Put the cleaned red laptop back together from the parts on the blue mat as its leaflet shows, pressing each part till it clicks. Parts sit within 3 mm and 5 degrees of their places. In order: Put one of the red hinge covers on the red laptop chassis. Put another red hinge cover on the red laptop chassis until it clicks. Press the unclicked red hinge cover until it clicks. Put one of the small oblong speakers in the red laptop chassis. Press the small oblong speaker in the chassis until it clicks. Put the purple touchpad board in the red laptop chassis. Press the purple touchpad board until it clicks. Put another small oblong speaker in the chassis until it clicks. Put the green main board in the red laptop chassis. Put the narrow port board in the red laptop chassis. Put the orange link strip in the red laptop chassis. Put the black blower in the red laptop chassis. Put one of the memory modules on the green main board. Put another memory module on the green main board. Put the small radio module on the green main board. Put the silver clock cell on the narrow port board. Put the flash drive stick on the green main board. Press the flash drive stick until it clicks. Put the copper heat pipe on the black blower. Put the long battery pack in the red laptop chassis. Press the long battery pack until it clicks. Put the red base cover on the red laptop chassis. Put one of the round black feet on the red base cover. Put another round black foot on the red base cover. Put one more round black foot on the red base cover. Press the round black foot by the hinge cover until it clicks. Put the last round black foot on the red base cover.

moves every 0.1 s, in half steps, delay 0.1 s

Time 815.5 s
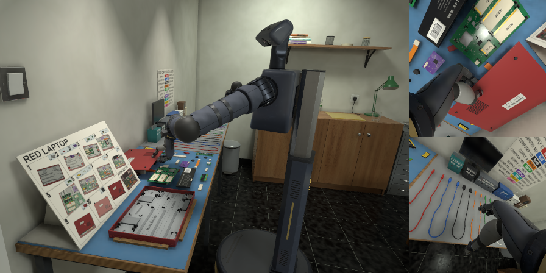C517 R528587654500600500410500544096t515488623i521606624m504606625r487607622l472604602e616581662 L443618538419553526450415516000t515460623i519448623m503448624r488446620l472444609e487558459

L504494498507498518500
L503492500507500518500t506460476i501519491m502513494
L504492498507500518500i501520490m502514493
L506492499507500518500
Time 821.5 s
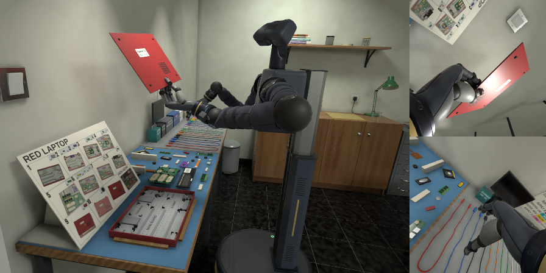C517 R489587620500600500400500506096t515488623i521606624m504606625r487607622l472604602e568581661 L470520468452414516586450492000t517460624i523448624m506450625r489452619l472447608e564530404

B500500571
Li497517492r500504498 B500500575
B500500578
R500498497 B500500579
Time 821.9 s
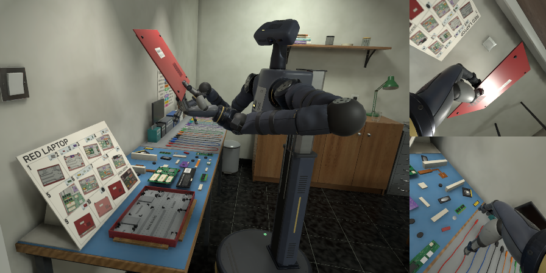C517 R474587594500600500401500483096t515488623i521606624m504606625r487607622l472604602e541581652 L490520442449414505586450512000t517459624i521447625m508450625r488453619l472447608e596530400

Li499520490r501504498 B500500581
R500500500 B500500583
B500500584
B500500584
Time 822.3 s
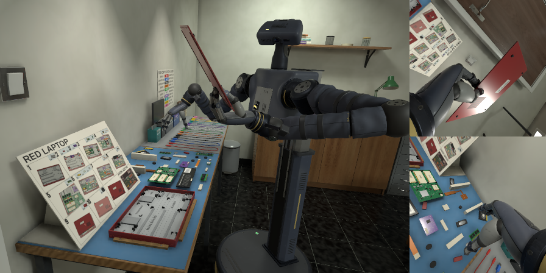C517 R465587561500600500409500459096t515488623i521606624m504606625r487607622l472604602e515581634 L518520418450414492580450533000t517459624i520447625m508450625r488454618l472447608e632530405

B500500584
B500500585
B500500585
B500500583
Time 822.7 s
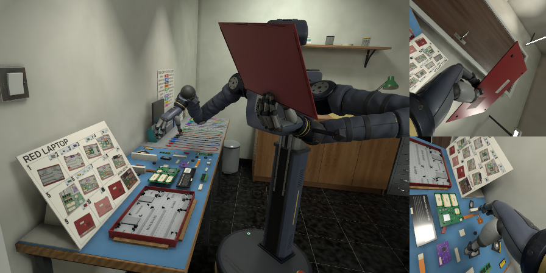C517 R463587531500600500420500439096t515488623i521606624m504606625r487607622l472604602e498581617 L548520404453414481570450551000t517459624i520447625m508450625r488454618l472447608e657530415

L502498501 B500500582
B500500581
B500500579
B500500575
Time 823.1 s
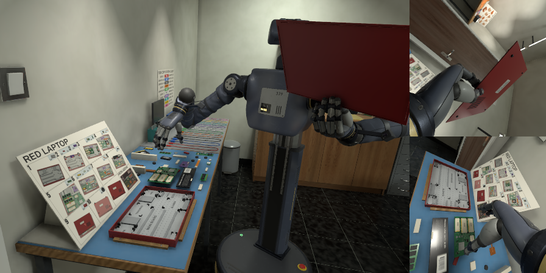C517 R471587495500600500440500420096t515488623i521606624m504606625r487607622l472604602e479581583 L588520396460414469553450568000t517459624i520447625m508450625r488454618l472447608e693530441

B500500573
Lm497512493 B500500570
B500500567
B500500563
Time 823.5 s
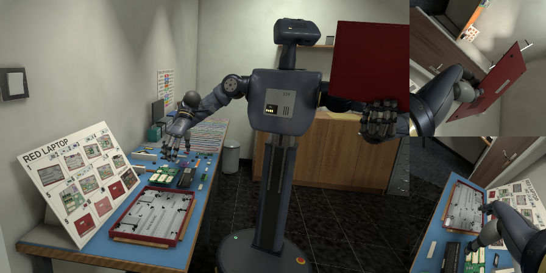C517 R484587469500600500459500409096t515488623i521606624m504606625r487607622l472604602e473581557 L619520398468414461537450578000t516459624i520447625m507450625r488454618l472447608e713530464

R499500502 B500500559
Li499521489m498511494 B500500554
L497498500 B500500550
B500500546
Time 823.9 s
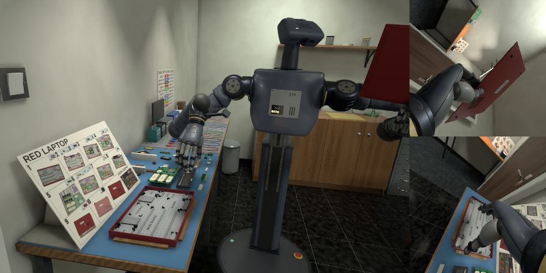C517 R496587453500600500474500404096t515488623i521606624m504606625r487607622l472604602e472581541 L641520404474414456525450583000t516459624i521447625m506450625r488454618l472447608e722530481

R499500502 Li498518491r501504498 B500500541
B500500535
B500500530
Li498519490m499511495r500503498 B500500525
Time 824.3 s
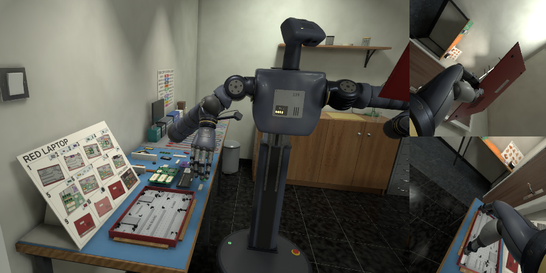C517 R508587441500600500486500401096t515488623i521606624m504606625r487607622l472604602e473581523 L658520411480414453514450586000t516459624i521447625m506450625r489454618l472447608e729530500

R499500502 B500500519
L498500499 B500500513
R499500502 Li497517492m498512493r501504497 B500500508
L497498500 B501500503
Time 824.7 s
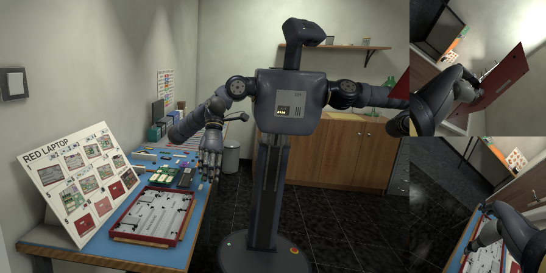C517 R513587438500600500491500400096t515488623i521606624m504606625r487607622l472604602e474581517 L664520413482414452510450586000t516460624i523448624m506450625r488453619l472447608e731531506

L497498500i497516493m499511495 B506500500
Li496514493m503505498r500503498 B515500499
Li497519491 B525500499
Lt499461474i500526486m502507496 B534500500
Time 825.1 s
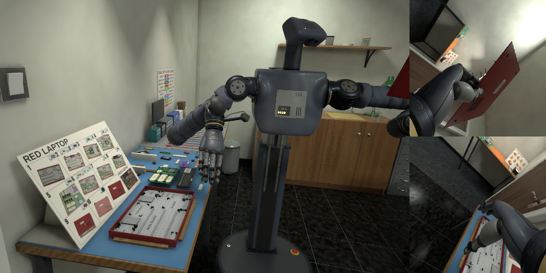C517 R512587432500600500491500400096t515488623i521606624m504606625r487607622l472604602e473581511 L663519408482414453510450586000t516458623i523445625m503449626r488452618l472447608e730531500

Li497521489m501510494r501504498 B543500500
B550500500
Li498522489m502509496 B555500499
Li499524488 B560500500
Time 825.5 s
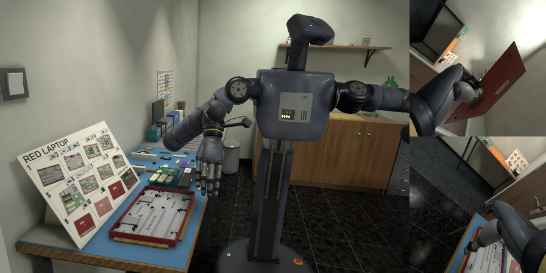C517 R510587411500600500491500400096t515488623i521606624m504606625r487607622l472604602e471581490 L661520386482414452510450586000t515458623i520445625m502449625r489452618l472447608e728531478

B565500500
Lt498461475i498522489m501511494 B567500500
B568500500
B567500500
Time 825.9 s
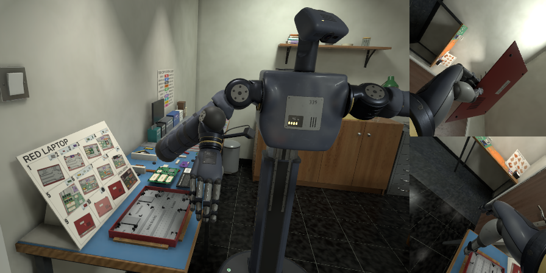C517 R507587381500600500491500400096t515488623i521606624m504606625r487607622l472604602e469581461 L658520357482414452510450586000t515458623i520445625m501449625r489452618l472447608e726531449

Li498524488m503508496 B565500500
B562500499
B558500500
Li497521490m502510495 B552500500
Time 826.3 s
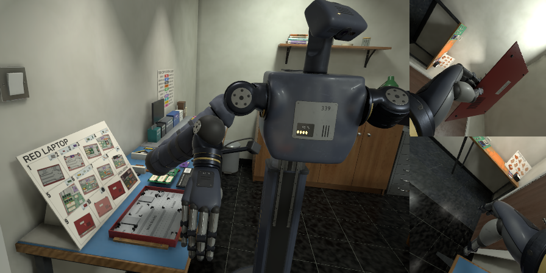C517 R505587357500600500491500400096t515488623i521606624m504606625r487607622l472604602e467581440 L656520332482414452510450586000t515458623i522446625m503449625r489452618l472447608e724531428

B545500500
B537500500
B529500500
B519500500
